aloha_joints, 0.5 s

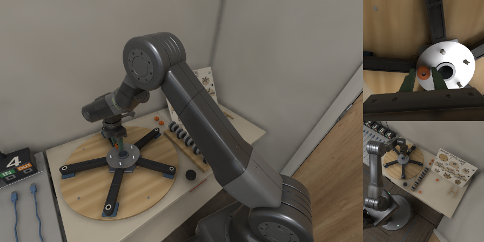R joints -35 60 63 0 56 101, 609 299 62, 0 0 -100, -92 -40 0, 37. Torso joints 462. Base. Camera 14 311 641, 69 -39 -61, -43 -90 9
[-0.602, 1.050, 1.107, 0.002, 0.984, 1.762, 0.33, 0.462, 0.000, 0.000, 0.000]

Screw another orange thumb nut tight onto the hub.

[-0.596, 1.004, 1.126, 0.002, 1.014, 1.722, 0.33, 0.462, 0.000, 0.000, 0.000]
